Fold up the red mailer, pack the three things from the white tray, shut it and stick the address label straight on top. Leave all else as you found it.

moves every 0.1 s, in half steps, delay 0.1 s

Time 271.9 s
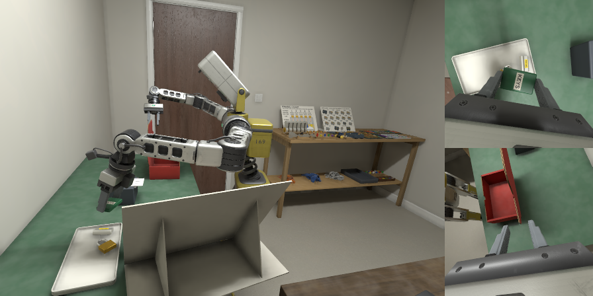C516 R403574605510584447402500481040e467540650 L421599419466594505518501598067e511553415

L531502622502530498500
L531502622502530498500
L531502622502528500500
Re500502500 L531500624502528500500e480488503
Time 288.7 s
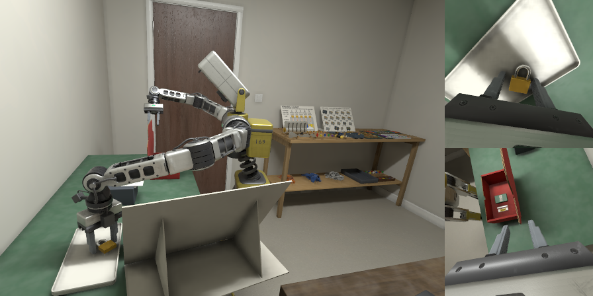C516 R403574605510584447402500481040e467540650 L420628404500600500556500583056e487557422

L500498500500500500472
hold
L500500500
hold
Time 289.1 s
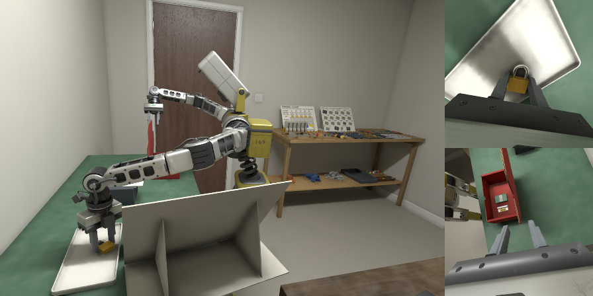C516 R403574605510584447402500481040e467540650 L420628404500600500556500583039e488557422

L500496500
L500474500
L500448500e506476498
L500436502
L500440502
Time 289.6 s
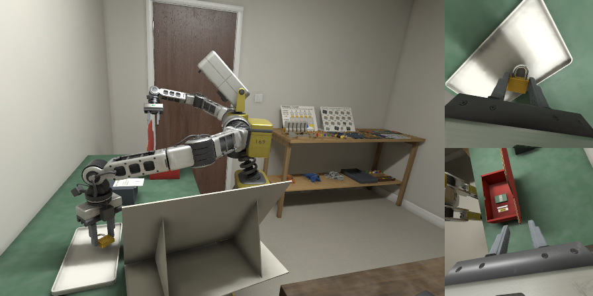C516 R403574605510584447402500481040e467540650 L420621404500600500556500583039e488555422

L500464500
hold
hold
hold
hold
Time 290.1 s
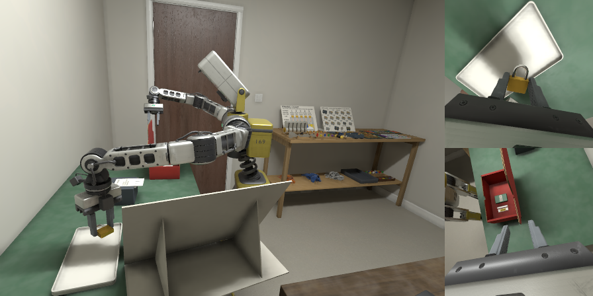C516 R403574605510584447402500481040e467540650 L420614404500600500556500583039e489552422

L505468544500494500500
L511438589500486500500
L514430605498484500500
L516442609500482500500
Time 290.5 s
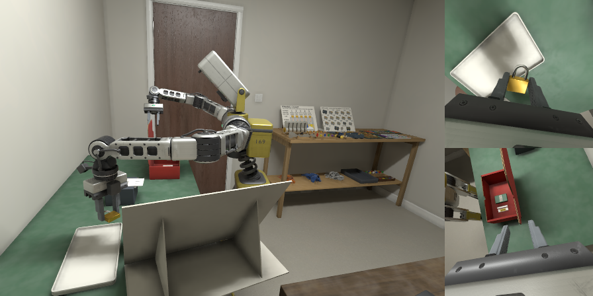C516 R403574605510584447402500481040e467540650 L421606417500600500551501586039e493550420

L517462617502482500500e504482500
L517478621502482498500e492484506
L517490625502480498500e483486509
L519498625500480500500
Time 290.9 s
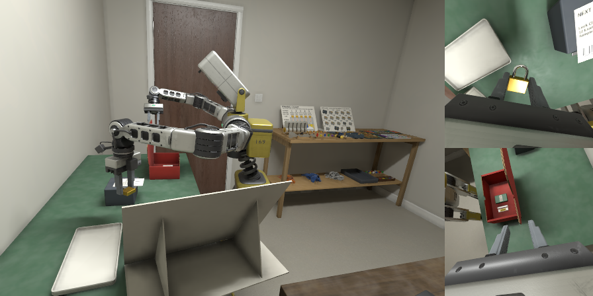C516 R403574605510584447402500481040e467540650 L424599442500600500538500592039e494547420

L519500625500482500500
L519498625502482500500
L519500625502480498500e450478533
L519500625502480500500
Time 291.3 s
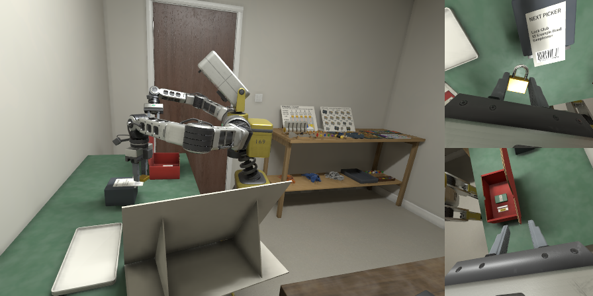C516 R403574605510584447402500481040e467540650 L429599470500600499524501597039e486544424

L517498625500480500500
L519498625502482500500
L519500625502482500500e436478566
L517500623502480500500e437476578
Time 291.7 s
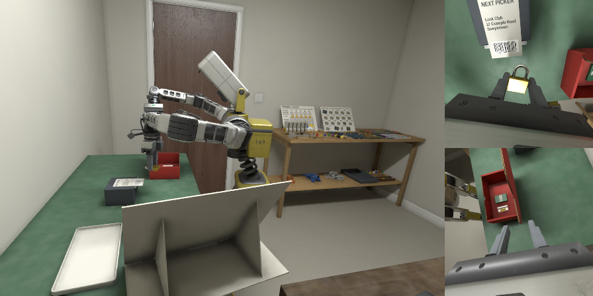C516 R403574605510584447402500481040e467540650 L433599497500600500510500600039e473540435

L517498623500480500500e439480589
L517498623500482500500e444484593
L519498623502482500500e452486599
L519502623502482500500e460490604
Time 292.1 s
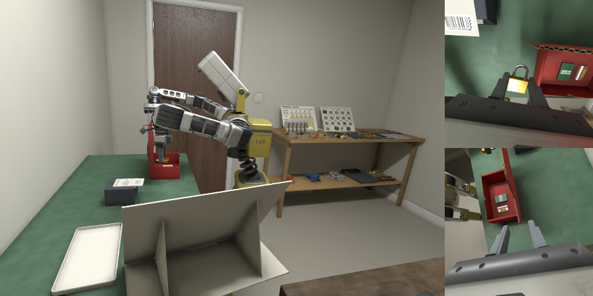C516 R403574605510584447402500481040e467540650 L436599525500600499495501600039e459535454

L515516617502482500500e466500604
L510538603502484500500e472514597
L500576564502490500500e478536567
L492604526
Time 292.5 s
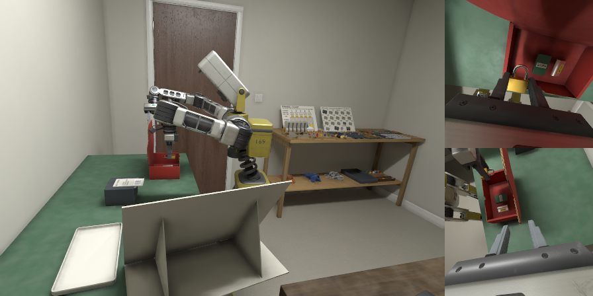C516 R403574605510584447402500481040e467540650 L439605549500600500483500598039e451535477

L492598506
L494574500
L496552500
L498538498500500500510
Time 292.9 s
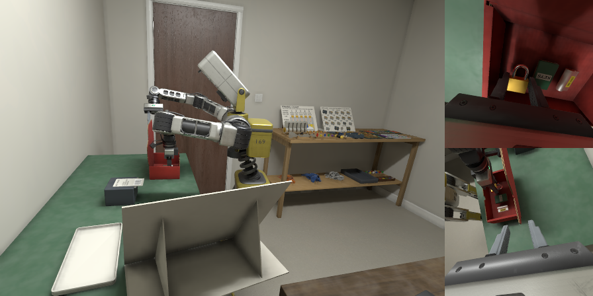C516 R403574605510584447402500481040e467540650 L438624551500600500482500598039e448546483

L500520498500500500508
L500508498
hold
hold
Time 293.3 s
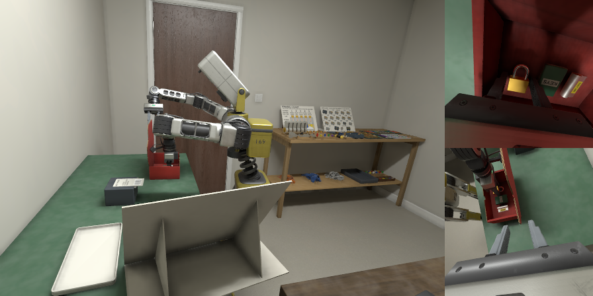C516 R403574605510584447402500481040e467540650 L438628551500600500482500598047e448549483

hold
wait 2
L504444500e504464498
L506388500500500502500e511434489
L508368498504506506500e517428477
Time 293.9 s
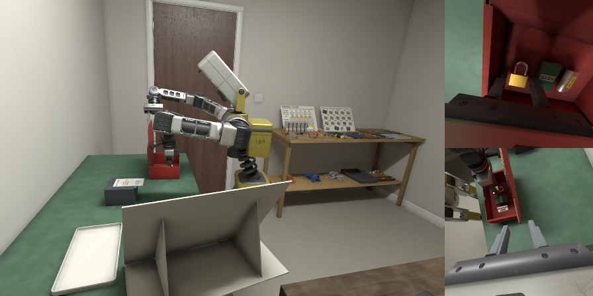C516 R403574605510584447402500481040e467540650 L438620551500600500482500598047e448546483

L506374492507514510500e522434463
L499396480515528523500
L496420472522542533500
L494438470528548538500
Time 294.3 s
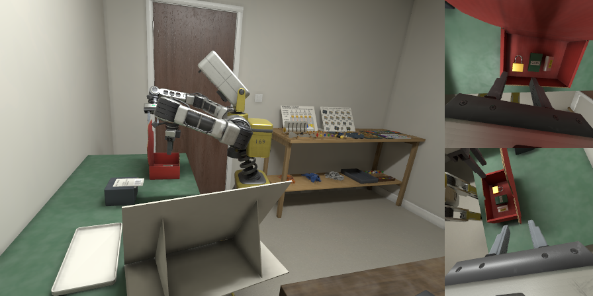C516 R403574605510584447402500481040e467540650 L439595548487599510499489599047e453532473

L492446469528548538500
L492450469526548538500
L492452469526548538503
L490452469528546538500e562536404
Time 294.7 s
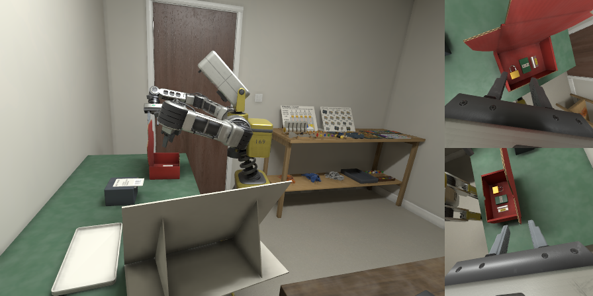C516 R403574605510584447402500481040e467540650 L437582541468587539540475588047e462533451

L486452469528546538500e567540412
L480456471526548538500
L471458474526548538500
L457464477526546538500e534570462
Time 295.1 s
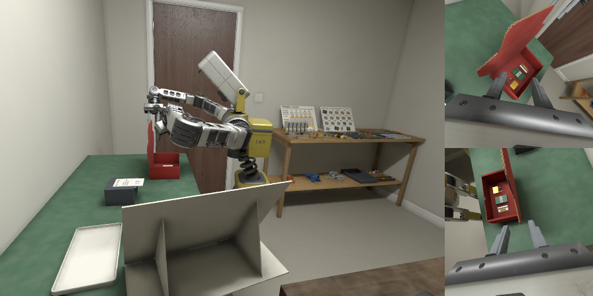C516 R403574605510584447402500481040e467540650 L434572534466565567575476562050e476542431

L447470479526544538500e511586483
L439474478524544535500e494592502
L433476480524544535500e472592526
L449482487518532527500e472572530
